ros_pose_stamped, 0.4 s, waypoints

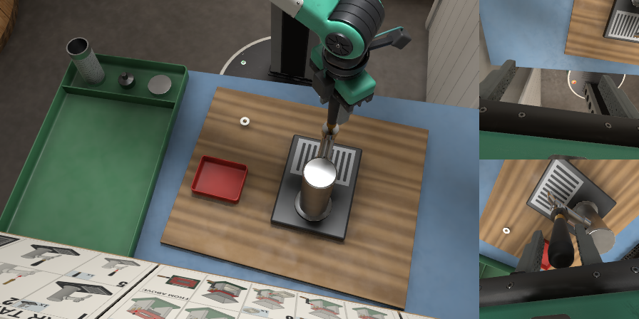R 553 208 1075, 0 1 -100, 68 73 1, 41. L 498 469 1219, 0 0 -100, 0 -100 0, 110. Camera 1019 225 1785, -41 -19 -89, -30 95 -6
right_pose: {position: {x: 0.5528, y: 0.2078, z: 1.0752}, orientation: {x: 0.364, y: 0.931, z: 0.004, w: 0.001}}
right_gripper: {position: 0.0409}
left_pose: {position: {x: 0.4984, y: 0.4686, z: 1.2191}, orientation: {x: 1.000, y: 0.000, z: -0.001, w: 0.000}}
left_gripper: {position: 0.1100}

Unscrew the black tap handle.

right_pose: {position: {x: 0.5531, y: 0.2080, z: 1.0751}, orientation: {x: 0.364, y: 0.931, z: 0.003, w: 0.001}}
right_gripper: {position: 0.0009}
left_pose: {position: {x: 0.4985, y: 0.4686, z: 1.2190}, orientation: {x: 1.000, y: 0.000, z: 0.000, w: 0.000}}
